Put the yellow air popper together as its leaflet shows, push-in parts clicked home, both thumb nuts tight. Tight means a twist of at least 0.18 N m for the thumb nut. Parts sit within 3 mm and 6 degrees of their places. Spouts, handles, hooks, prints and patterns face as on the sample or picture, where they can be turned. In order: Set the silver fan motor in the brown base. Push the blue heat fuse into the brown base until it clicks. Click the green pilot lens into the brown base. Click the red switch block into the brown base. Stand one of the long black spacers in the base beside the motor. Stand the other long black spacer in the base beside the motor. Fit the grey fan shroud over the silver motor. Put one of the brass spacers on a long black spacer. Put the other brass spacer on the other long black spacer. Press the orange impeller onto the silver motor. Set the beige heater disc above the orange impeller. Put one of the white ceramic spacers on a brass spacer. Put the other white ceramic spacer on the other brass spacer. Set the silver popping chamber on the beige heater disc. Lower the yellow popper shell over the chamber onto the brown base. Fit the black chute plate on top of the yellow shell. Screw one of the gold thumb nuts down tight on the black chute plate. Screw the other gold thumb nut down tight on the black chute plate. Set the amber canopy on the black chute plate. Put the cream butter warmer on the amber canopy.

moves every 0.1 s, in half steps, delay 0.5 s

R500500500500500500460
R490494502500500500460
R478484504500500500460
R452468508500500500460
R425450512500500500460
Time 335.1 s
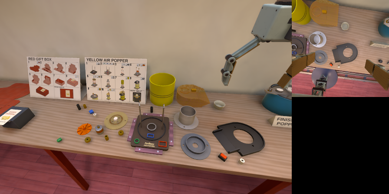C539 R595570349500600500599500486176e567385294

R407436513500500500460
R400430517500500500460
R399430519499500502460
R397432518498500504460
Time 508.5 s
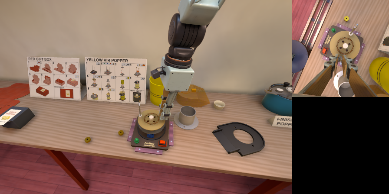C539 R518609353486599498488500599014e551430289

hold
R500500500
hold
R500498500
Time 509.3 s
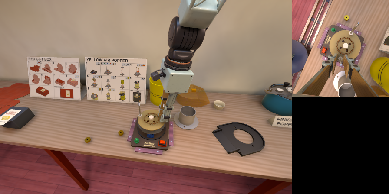C539 R518610353486599499488500599024e550430289

R585458523501482489540
R596486536501480489540
R597518552501480489540
R585536557502480488540
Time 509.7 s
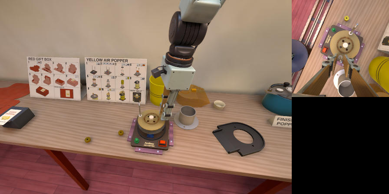C539 R520605353488599499486500599024e553427285

R566546551502484488536
R549544540503488490500
R529536522504494493500
R513526509
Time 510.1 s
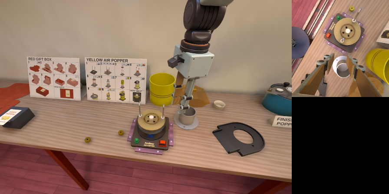C539 R542601362494600499470500596070e561426286

R504514502
hold
hold
hold
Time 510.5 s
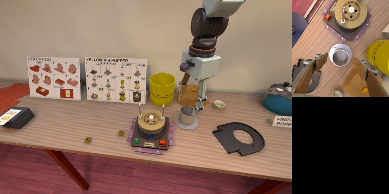C539 R550609369498600499463501593099e564433296

hold
R500514500
R500530500
R500542500
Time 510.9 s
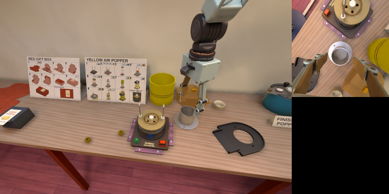C539 R551610369500600500464500593099e564434297

R499540497
R498532499
R500522500500500500460
R500510500500500500460
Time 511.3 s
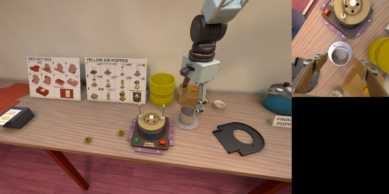C539 R551615369500600500464500593099e563435299

R500504500502500501460
hold
R500500500501500498460
R502500501500500500460
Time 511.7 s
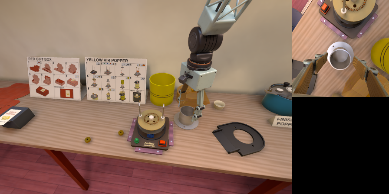C539 R551620369500600500464500593099e562439303

R500500500500500500490
R500500500500500500490
R497498501500500500490
R500482500
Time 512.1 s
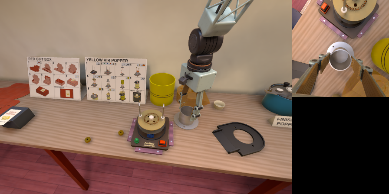C539 R551621369500600500463500593078e562439303

R500460500500504500500
R500426500500518500500
R500398500500534500500
R501380498498546499500
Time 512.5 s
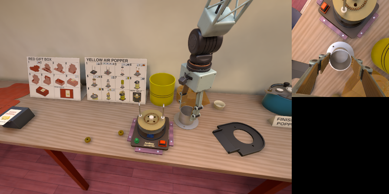C539 R551621369500600500463500593077e562439303

R498376499498552499500
R489378499497554501500
R476382494499556502500
R449398484500556500500
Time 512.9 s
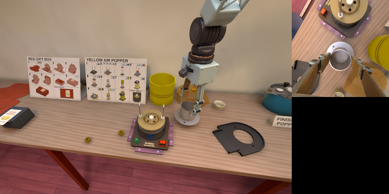C539 R551607369500600501476499597077e564431294

R422420476498556499500
R396450469498556499500
R384478467497554501500
R380496465499554502500
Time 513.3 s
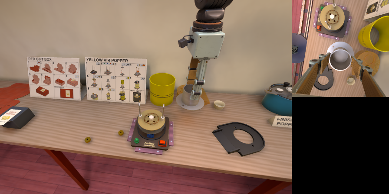C539 R548581368500600501516499599077e565421279

R385502465500552504500
R397506467500542504500
R417510473498530504500
R447518485497516505500
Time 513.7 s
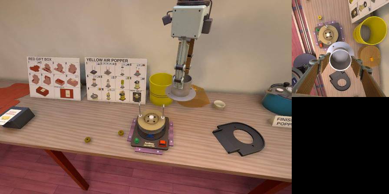C539 R525569361502600501559498581077e557417269

R474522493
R493516496
hold
hold
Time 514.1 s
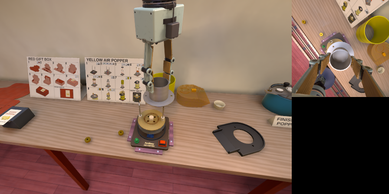C539 R507570356502600501579498562077e547418267

hold
hold
R499508502501502498500
R499514502
